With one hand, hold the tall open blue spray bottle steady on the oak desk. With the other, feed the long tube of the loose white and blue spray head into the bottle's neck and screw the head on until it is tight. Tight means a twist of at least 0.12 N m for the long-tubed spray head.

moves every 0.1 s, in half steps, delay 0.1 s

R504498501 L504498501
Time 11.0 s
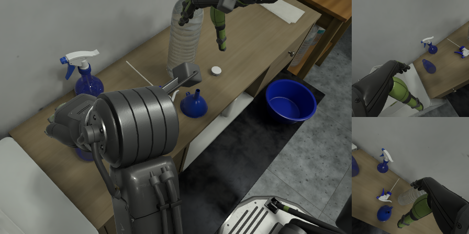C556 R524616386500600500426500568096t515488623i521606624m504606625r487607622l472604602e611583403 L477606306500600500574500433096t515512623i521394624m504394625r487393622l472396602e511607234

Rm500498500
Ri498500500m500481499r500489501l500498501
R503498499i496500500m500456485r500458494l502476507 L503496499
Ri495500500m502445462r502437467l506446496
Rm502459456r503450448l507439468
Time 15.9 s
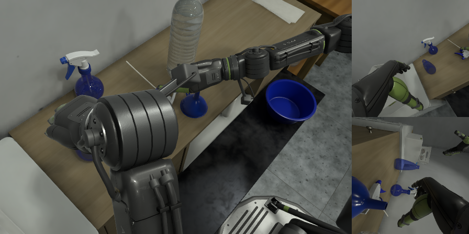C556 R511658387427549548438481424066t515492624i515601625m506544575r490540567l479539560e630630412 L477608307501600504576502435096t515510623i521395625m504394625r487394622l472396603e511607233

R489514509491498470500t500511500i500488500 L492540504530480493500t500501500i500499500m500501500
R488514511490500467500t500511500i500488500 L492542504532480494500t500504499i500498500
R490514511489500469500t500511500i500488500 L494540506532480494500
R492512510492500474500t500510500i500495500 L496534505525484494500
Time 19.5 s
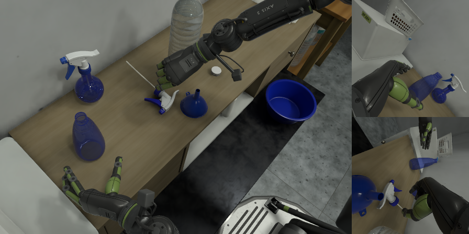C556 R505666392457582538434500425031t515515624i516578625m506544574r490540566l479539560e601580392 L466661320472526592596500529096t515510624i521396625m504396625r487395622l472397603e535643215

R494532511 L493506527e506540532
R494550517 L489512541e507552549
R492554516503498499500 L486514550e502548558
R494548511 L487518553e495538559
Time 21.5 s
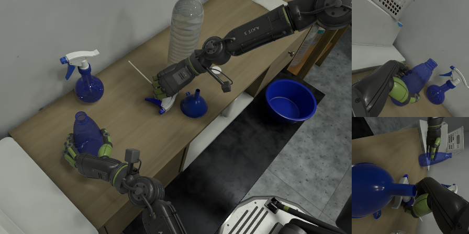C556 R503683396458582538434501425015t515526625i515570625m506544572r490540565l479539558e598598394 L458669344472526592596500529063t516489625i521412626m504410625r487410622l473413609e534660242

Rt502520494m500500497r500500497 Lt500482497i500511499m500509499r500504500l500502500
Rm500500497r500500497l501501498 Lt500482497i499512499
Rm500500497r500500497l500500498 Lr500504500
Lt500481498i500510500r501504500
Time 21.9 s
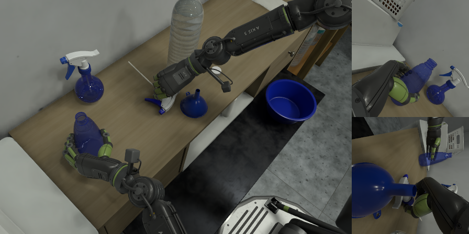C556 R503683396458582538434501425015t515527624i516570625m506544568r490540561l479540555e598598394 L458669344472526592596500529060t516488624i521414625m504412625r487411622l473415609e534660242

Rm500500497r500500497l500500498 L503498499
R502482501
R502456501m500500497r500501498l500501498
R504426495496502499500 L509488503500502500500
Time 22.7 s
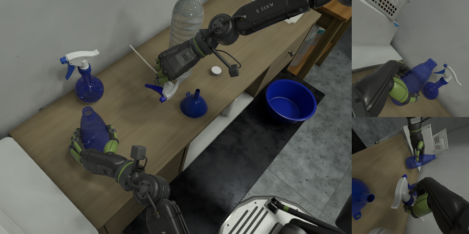C556 R504659392461587531428493431015t515527624i516569625m506544563r490541557l478541551e602578393 L466665347479526594598500522060t516488625i521414626m504412625r488412622l473415609e534658239

R507418479469520498500r499501499e521456499 L596498536500518500500e514512496
R506432483467522498500e520470502 L594498535500516500500e515514501
R504440487466522499500e519480506 L594498535502516501500t499481497r500504500e514514502
R506450489466520499500e518488510 L596498536500518500500
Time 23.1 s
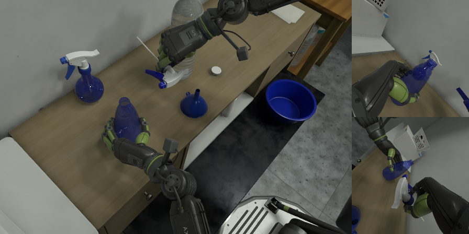C556 R505645387465592518419480444015t515527624i516569625m506545562r490542556l478541551e606571393 L484665354489526596599500511060t516488625i521414626m504412625r488412622l473415609e536660239

R505452491466520499500e517490512 L596498536500518500500
R505454491467520498500e516490509 L590502534500516500500
R506454489467522498500 L583512529500516500500
R506456489467522498500 L561516520500514500500
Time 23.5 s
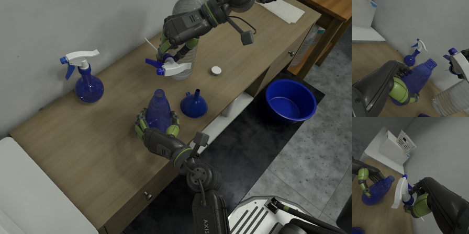C556 R506635385468595499412470463015t515527624i516569625m506545562r490542556l478541551e610568395 L504666362501526597600500499060t515488624i521415626m504412625r488412622l473415609e539663241

R506456489468520500500 L528516509
R505456491468520500500 L508512503
R505456491466520499500 L502504501
R506456489467520498500
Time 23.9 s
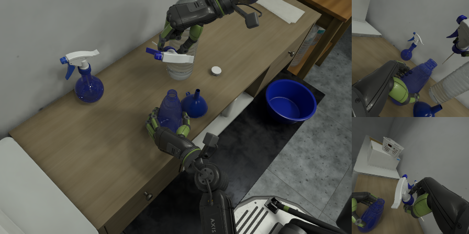C556 R506625381467592479407464488015t515527624i516569625m506545562r490542556l478541551e614563396 L510669364505526596600500494060t515488624i521415626m504412625r488412622l473415609e542666242

R506456489469522498500
R505456491469522498500
R507458492466520499500
R508458490466520499500
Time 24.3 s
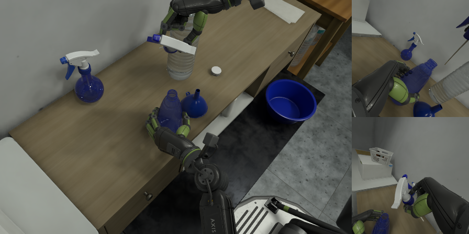C556 R507617379465587465407465509015t515527624i516569625m506545562r490542556l478541551e617559395 L510669364505526596600500494060t515488624i521415626m504412625r488412622l473415609e542666242

R506458489467520498500
R506456489469520498500
R506458487469520498500
R506458487468522500500
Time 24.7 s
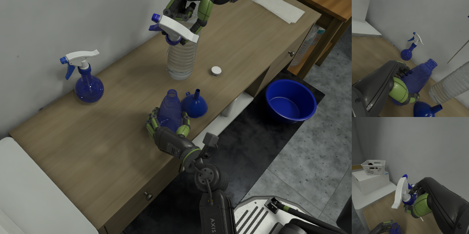C556 R508608376459577450409471530015t515527624i516569625m506545562r490542556l478541551e620555394 L510669364505526596600500494060t515488624i521415626m504412625r488412622l473415609e542666242

R508462488468522500500
R509472484467520498500
R509486478467520498500
R509496473468520500500
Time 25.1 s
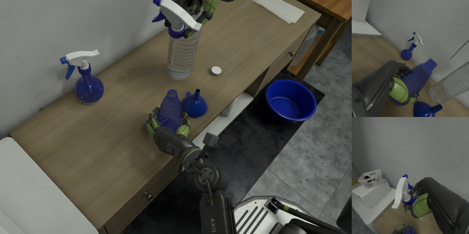C556 R509600372452564440415483550015t515527624i516569625m506545562r490542556l478541551e624552393 L510669364505526596600500494060t515488624i521415626m504412625r488412622l473415609e542666242

R509504472468520500500
R509506472471518499500e509546543
R510506476475516498500
R509506486484510499500
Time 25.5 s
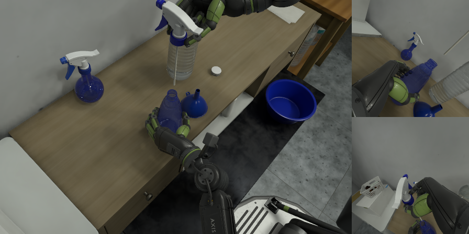C556 R510601366442549435424498566015t515527624i516569625m506545562r490542556l478541551e627560402 L510669364505526596600500494060t515488624i521415626m504412625r488412622l473415609e542666242

R504500493
hold
hold
hold
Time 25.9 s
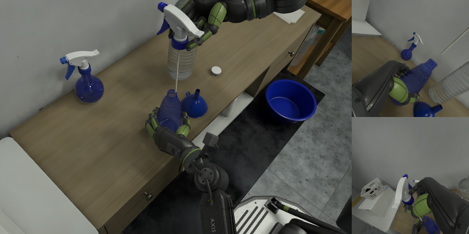C556 R510602365441547434426500567015t515527624i516569625m506545562r490542556l478541551e627562403 L510669364505526596600500494060t515488624i521415626m504412625r488412622l473415609e542666242

R501502503502500501500
R498506506504498501500
R496512507506498500500
R496518507506498500500
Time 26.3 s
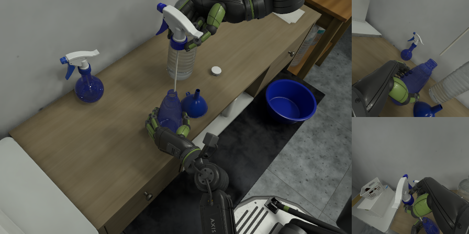C556 R510603366441548435425498566015t515527624i516569625m506545562r490542556l478541551e626563404 L510669364505526596600500494060t515488624i521415626m504412625r488412622l473415609e542666242

R499526504504498499500
R501536503
R504546501502500501500
R504556499
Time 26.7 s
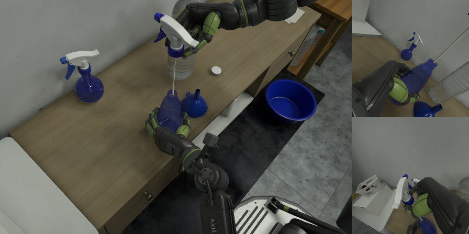C556 R509611367442550436424497565015t515527624i516569625m506545562r490542556l478541551e624571407 L510669364505526596600500494060t515488624i521415626m504412625r488412622l473415609e542666242

R507572498
R508584496
R506580500496500499500
R504570501492500497500e493560508
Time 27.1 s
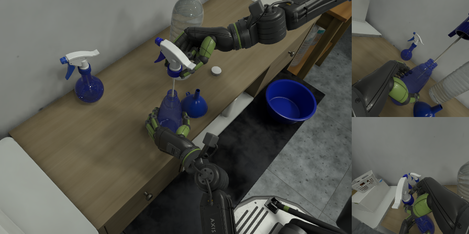C556 R510629367443550435424498565015t515527624i516569625m506545562r490542556l478541551e623589412 L510669364505526596600500494060t515488624i522415626m504412625r488412622l473415609e542666242

R501558503489500496500e496544505
R501550503485500493500
R501540504487500494500
R501532503489500494500
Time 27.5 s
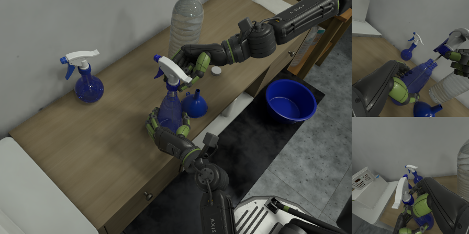C556 R510639367444547431424506565015t515527624i516569625m506545562r490542556l478541551e622595413 L510669364505526596600500494060t515488624i522415626m504412625r488412622l473415609e542666242

R500514500
hold
R503498499
hold
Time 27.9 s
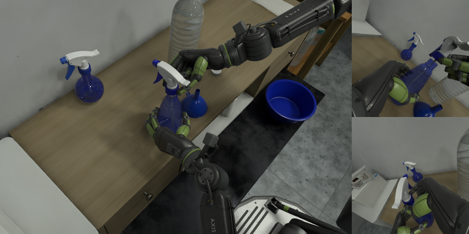C556 R510642367445546430424509565015t515527624i516569625m506545562r490542556l478541551e622598413 L510669364505526596600500494060t515488624i522415626m504412625r488412622l473415609e542666242

hold
R502500501498500499500
R499504502496502499500
R500506500
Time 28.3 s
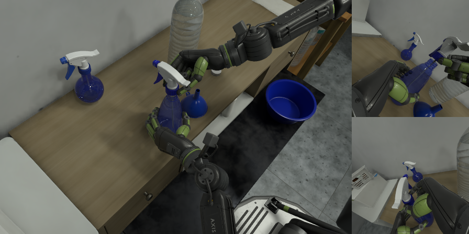C556 R510643367445545429425510565015t515527624i516569625m506545562r490542556l478541551e622598413 L510669364505526596600500494060t515488624i522415626m504412625r488412622l473415609e542666242

R503506499
R503504497
R506500494
R507498492
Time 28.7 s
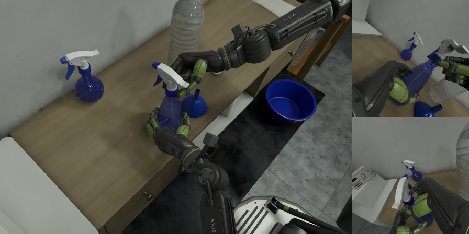C556 R510644367445545429425511565015t515527624i516569625m506545562r490542556l478541551e622600413 L510669364505526596600500494060t515488624i522415626m504412625r488412622l473415609e542666242

R507500492
R504502493506500502500 Li498509500m501507500
R503502497513500506500
R503502499516500509500
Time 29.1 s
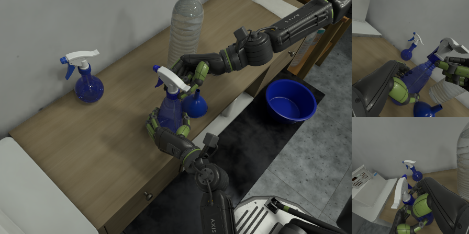C556 R510645366444546431425508566015t515527624i516570625m506545562r490542556l478541551e622601413 L510669364505526596600500495060t515489624i521415626m505412625r488412622l473415609e542666242

R502504501516500509500 L502500501
R499504502
R499504502504500501500 L502500501500500500500
hold
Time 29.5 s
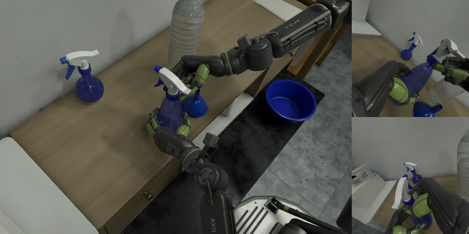C556 R510646366442550435425499566015t515527624i516569625m506545562r490542556l478541551e623606413 L510669364505526596600500495060t516488624i520414626m505412626r488412622l473415609e542666242

R502502501t504520495i502479494r500501499
hold
R502502501
hold
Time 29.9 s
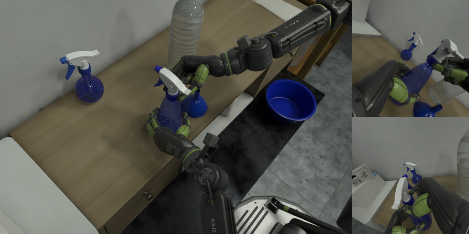C556 R510646366442550435425498566015t516526625i515569625m506545562r490543556l478541551e623607413 L510669364505526596600500494060t516488624i520414626m505412626r488412622l473415609e542666242

hold
R503500499498500499500
R503500499496502499500
R503500499496512499500
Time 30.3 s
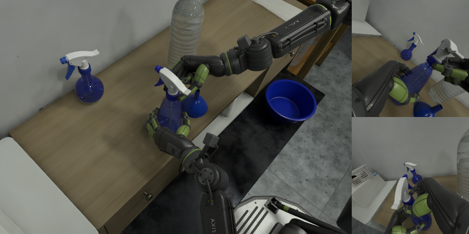C556 R510646366442549435425499566015t516526625i515569625m506545562r490543556l478541551e623607413 L510669364505526596600500494060t516488624i520414626m505412626r488412622l473415609e542666242

R503500497498524499500
R504500495498528499500t502521493i503481494
R504500495500530500500e490536491
R504500495500530500500
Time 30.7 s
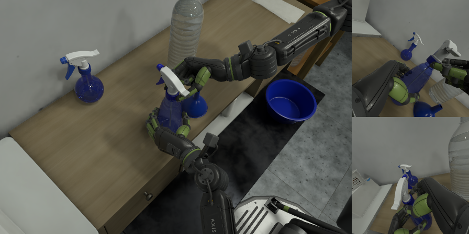C556 R510646366432549445436500577015t515526625i515569625m506545562r490543556l478541551e622611413 L510669364505526596600500494060t516488624i520414626m505412626r488412622l473415609e542666242

R504500495498530499500e484540484
R504500495498530499500e482548479
R504500495500528500500t502516496i502485496e482548477 Lt499481498i500510499m500507499r499504500
R503500497500518500500t501505499i501495499
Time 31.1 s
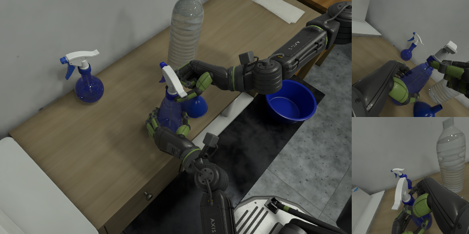C556 R510646366421549462457500590015t515526624i515569625m506545562r490543556l478541551e618622408 L510669364505526596600500494060t516488624i520414626m505412626r488412622l473415609e542666242

Rt500499500i500501500
Rt500497500i500503500
Rt500496500i499505500
Rt500492500i499508500m500499505r500500503l500499502
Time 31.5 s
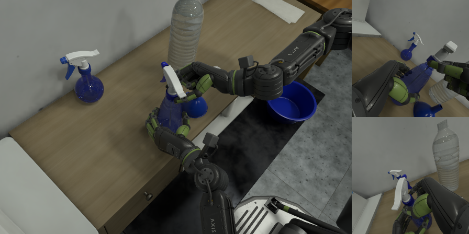C556 R510647366420549464459500591021t515523625i515572625m506545562r490543556l478541551e618623407 L510669364505526596600500494060t515489624i521415625m505413625r487412622l473415609e542666242

Ri500504500m500499506r500499504l501498505
Rt500496500m500501507r500498507l500499504
R504496501m500500506r500499504
R517492506t500501500m500500505r500500503l500500502
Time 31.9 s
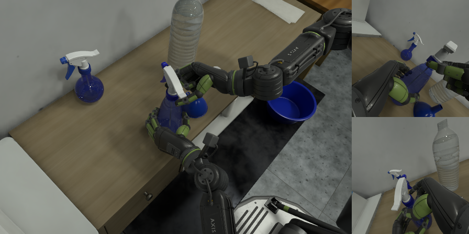C556 R510647366420549464459500591029t515517625i515576625m506544570r490541562l478540555e618623407 L510669364505526596600500494060t515489624i521415625m505413625r487412622l473415609e542666242

R532486513t500506500i500496500m500499504r500499504l501499504
R541468518504498499500m500500502r500499503
R539444517509492497500r500499502
R522418509515486494500t501506499i501495499e521430526
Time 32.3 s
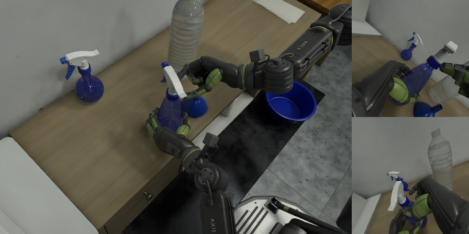C556 R517642369421550464458498591022t515521625i515573625m506544574r490540565l479539559e622622411 L510669364505526596600500494060t515489624i521415625m505413625r487412622l473415609e542666242

R504406501517480493500t501513497i501487497m500500497r500501498l500501498e507414517
R487428494521476492500t500503499i500497500m499500500r500501500l501500500e497424508
R481464494524474491500t499495501i499504501m500500501r500500501l500500501
R485488495527472490500
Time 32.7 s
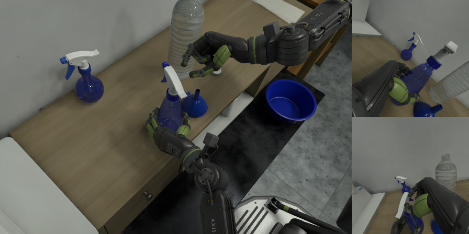C556 R517627369429559461445489582010t515529623i516566624m506543573r490541565l479539559e624606414 L510669364505526596600500494060t515489624i521415625m505413625r487412622l473415609e542666242

R491492497526472492500t500495501
R495496496526474492500
R495496496524474491500
R495494496525474489500
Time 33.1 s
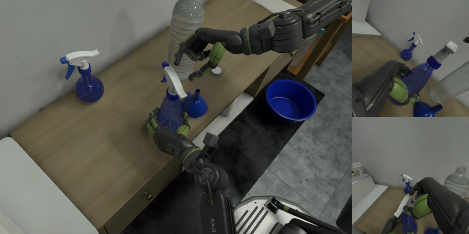C556 R515626368444573460426478564020t515522624i515571625m506544574r490540566l478539560e624596414 L510669364505526596600500494060t515489624i521415625m505413625r487412622l473415609e542666242

R495494496526472492500e496452492
R495496496526472492500
R494496498526474492500
R495496496526474492500
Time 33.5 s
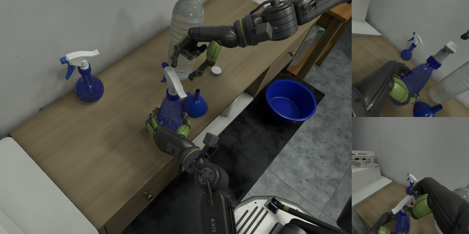C556 R514626367455582464415473546020t515522624i515571625m506544574r490540566l478539560e623588412 L510669364505526596600500494060t515489624i521415625m505413625r487412622l473415609e543666242

R495494496525474489500
R495494496525474489500
R496496494526472492500
R497498495526472492500
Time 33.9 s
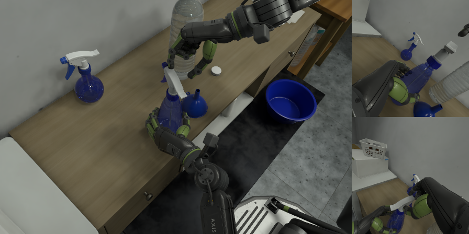C556 R512626367469591474406473520020t515522624i515571625m506544574r490540566l478539560e619578407 L510669364505526596600500494060t515489624i521415625m505413625r487412622l473415609e543666242

R497496497526472492500 Li500508500m499506499r501504500
R496496494526472492500
R496496494526474492500
R496498494527474490500
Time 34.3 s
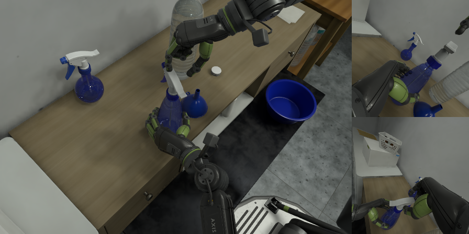C556 R512625366478596485403477498020t515522624i515571625m506544574r490540566l478539560e616576404 L510669364505526596600500494060t515489624i521415626m504413625r488412621l473415609e543666242

R497496495527472490500
R497496495526472492500
R497498495524474491500
R497498495524474491500
